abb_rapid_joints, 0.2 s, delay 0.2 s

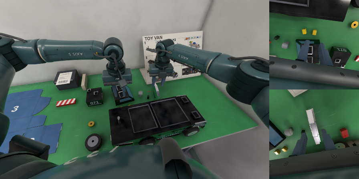R joints 88 -3 -99 46 -85 83 30, 569 17 96, 0 -1 -100, 33 -94 1, 39. L joints 92 47 -94 114 -89 87 90, 411 177 139, -1 0 -100, -39 92 0, 26. Torso joints 379. Base. Head 16 46. Camera 107 22 508, 67 19 -72, 27 -96 0
T_ROB_R: MoveAbsJ [88.4,-3.0,-99.2,46.2,-85.1,82.5,29.8], vmax, fine, tool0;
T_ROB_R: g_MoveTo 38.6;
T_ROB_L: MoveAbsJ [92.3,47.5,-94.0,113.9,-89.1,87.2,89.5], vmax, fine, tool0;
T_ROB_L: g_MoveTo 25.7;
Set_torso [378.9];
Set_base [0.0,0.0,0.0];
Set_head [15.6,45.7];

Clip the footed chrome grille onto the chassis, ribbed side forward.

T_ROB_R: MoveAbsJ [87.9,-3.0,-99.4,46.1,-85.5,81.9,29.9], vmax, fine, tool0;
T_ROB_L: MoveAbsJ [89.2,47.4,-95.6,113.1,-92.5,84.5,90.2], vmax, fine, tool0;
Set_base [0.1,-0.1,0.0];
Set_head [15.5,45.7];
